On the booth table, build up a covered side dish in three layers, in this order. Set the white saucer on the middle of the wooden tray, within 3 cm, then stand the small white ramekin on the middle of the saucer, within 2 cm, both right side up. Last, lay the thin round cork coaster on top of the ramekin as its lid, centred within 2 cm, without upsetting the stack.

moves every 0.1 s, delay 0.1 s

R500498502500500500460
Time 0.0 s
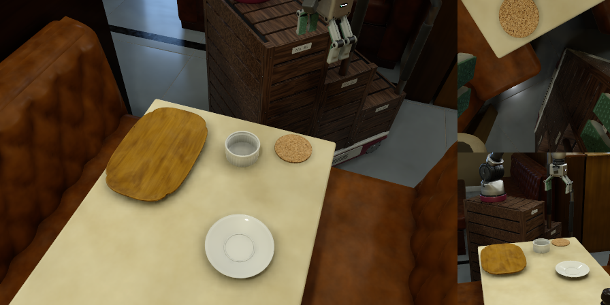C550 R555625438501600500455501589112

R498499498499500499460
R493501492497499498460
R484505483494499497500
R474509473491498495500
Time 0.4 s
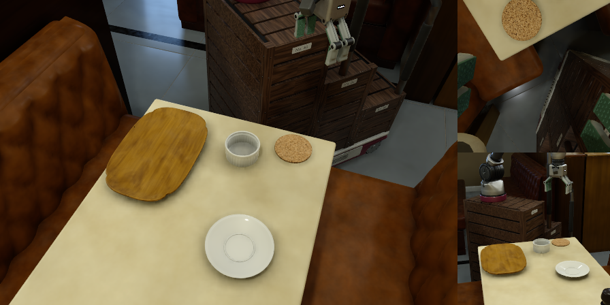C550 R553626436503600497454504589111

R467514466488498493460
R464516462486498492460
R463517462486498492460
R463518462486497492468
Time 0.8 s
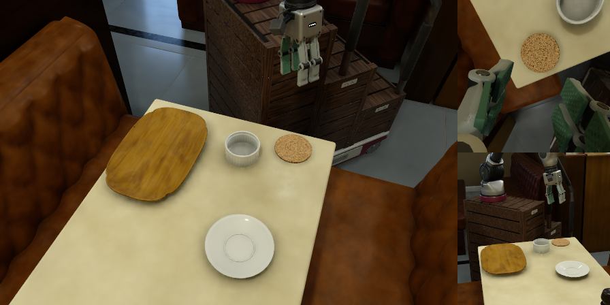C550 R540632421513597482453522586042

R463520462486497492500
R463521462485498492500
R463522463486498492500
R464523464486498492500
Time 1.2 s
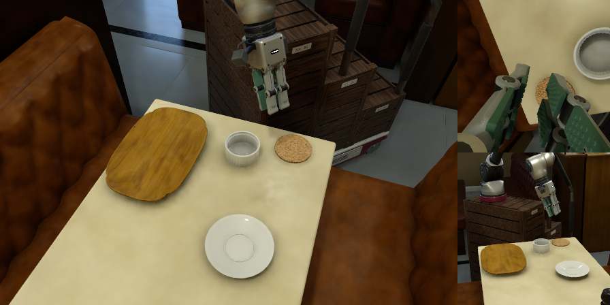C550 R525641405525590465454543578022

R465524463486498492500
R465525463486498492500
R466527464486497492500
R467529465485497492500
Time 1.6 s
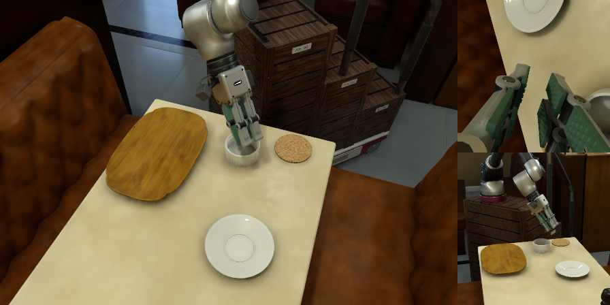C550 R511652389535579451458561567022

R470530464485497491500
R472532465485498491500
R476535467486498492500
R481536470486498492500
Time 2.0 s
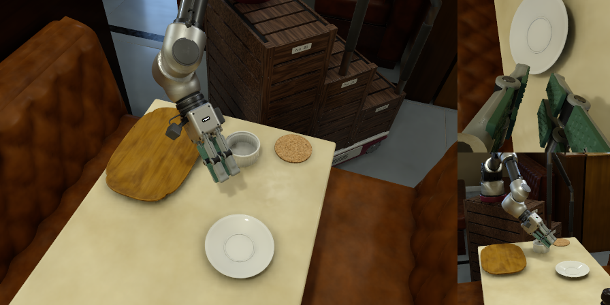C550 R499665374546564438463577552022

R488531476489498493500
R493523484491499495500
R498512492494499497500
R500504498
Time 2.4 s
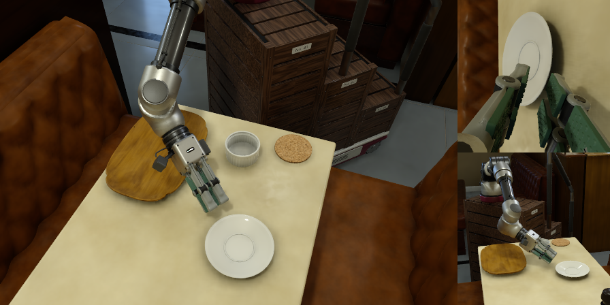C550 R494677365552551432469586541022

hold
hold
hold
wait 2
R502496502
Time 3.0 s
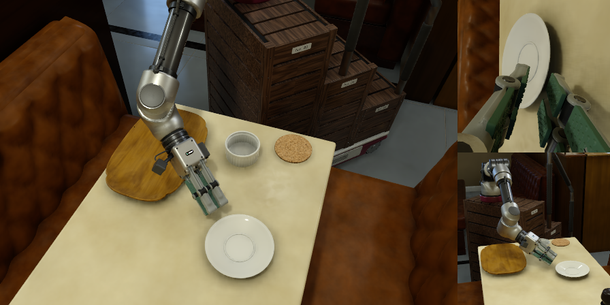C550 R494678365553550431469587539022

hold
hold
hold
R500501502
R501505503
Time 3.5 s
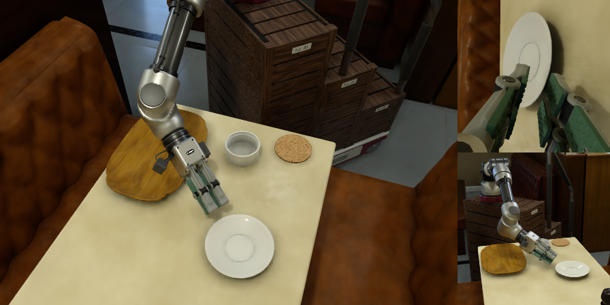C550 R494677365553550431469587539022

R503509500
R506510495
R509507491
R510502489
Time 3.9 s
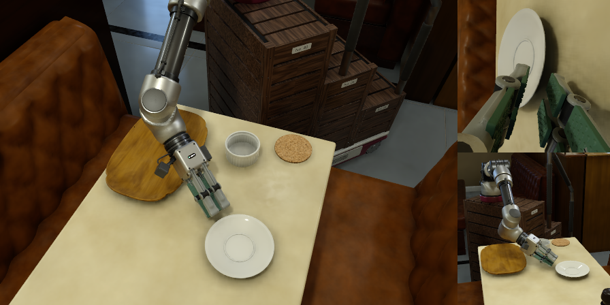C550 R495681364553550432469587539022

R509499490
R506498492
R504497496
hold
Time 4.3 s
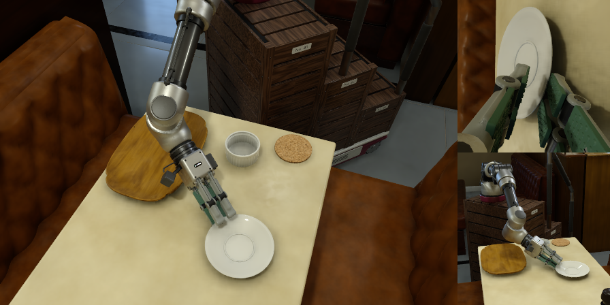C550 R499682360553550432469587539022

hold
R500498501500500500478
hold
hold
hold
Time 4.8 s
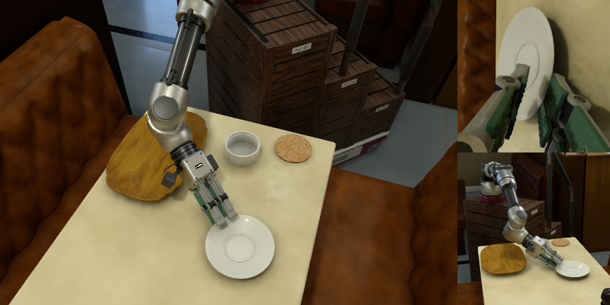C550 R499682360553550432469587540022

hold
hold
hold
hold
hold
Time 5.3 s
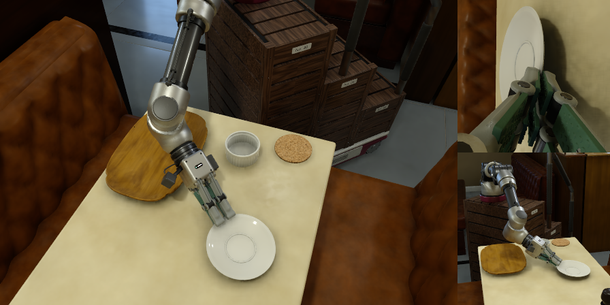C550 R499682360553550432469587539002

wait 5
R497491505
R493484510
R484474519500499500500
R477470527500497499500
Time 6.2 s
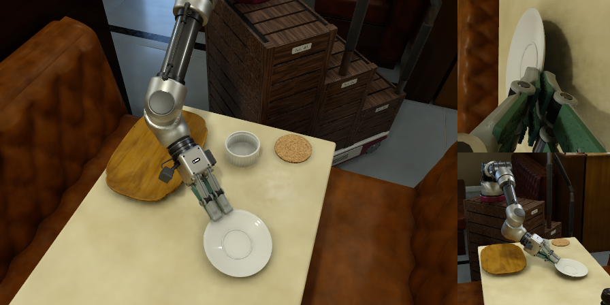C550 R497679362553550432469587540002

R470470535499495499500
R466476541499494499500
R463482544499493499500
R462487545499492499500
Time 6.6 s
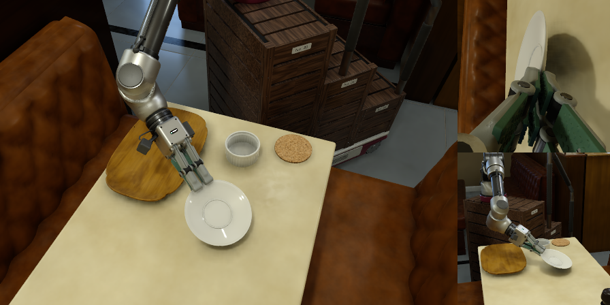C550 R484669376557549435467587537002

R462491545499492499500
R461494546499493499500
R461495547499493498500
R461497547499493498500
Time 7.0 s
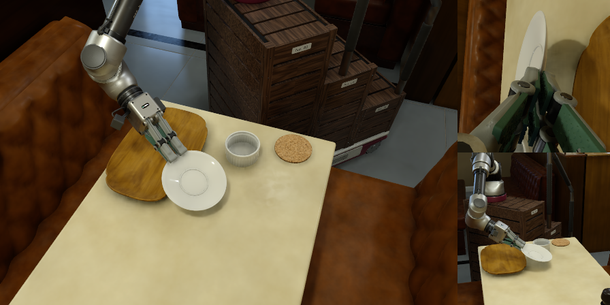C550 R469666394564548440465588533002

R461501546499493499500
R461503545499493499500
R463507544499493499500
R466510540499493499500
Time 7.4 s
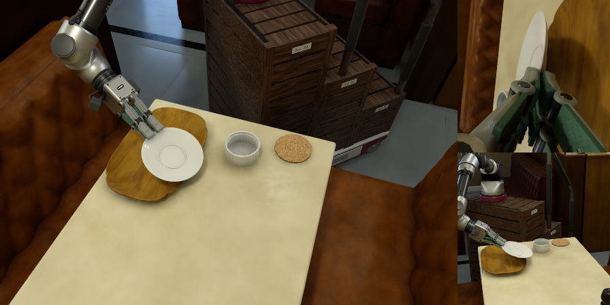C550 R452668412570547447463588529002

R475510530499495499500
R484507520499497499500
R493503511
hold
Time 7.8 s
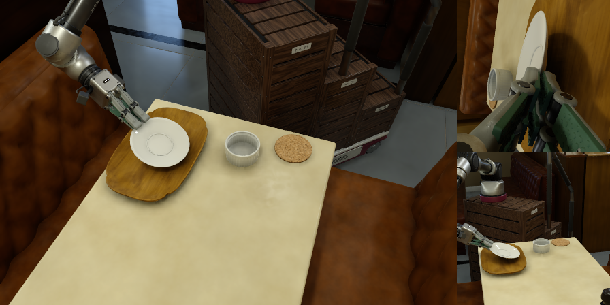C550 R443672423574546450462589526002

hold
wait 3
R501498500
R501498499499499499500
hold
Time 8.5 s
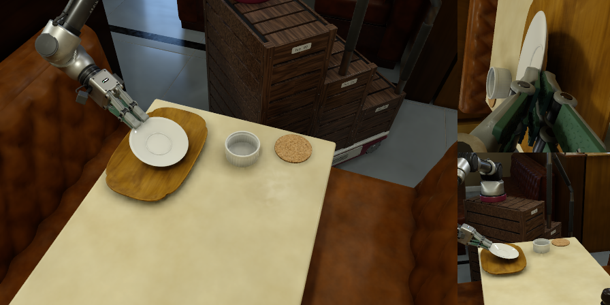C550 R443672423574546451462589526002

R501498501
hold
hold
R500504501
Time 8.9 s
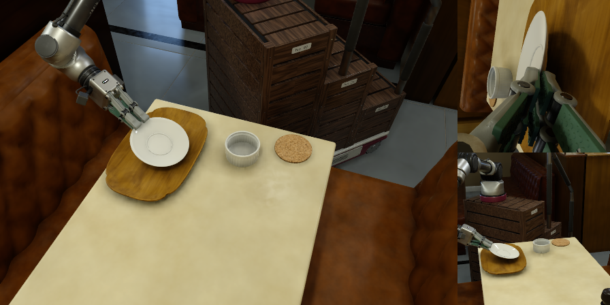C550 R443672423574545451462589525002

R500511501
R501515501
R501514500
R501512501
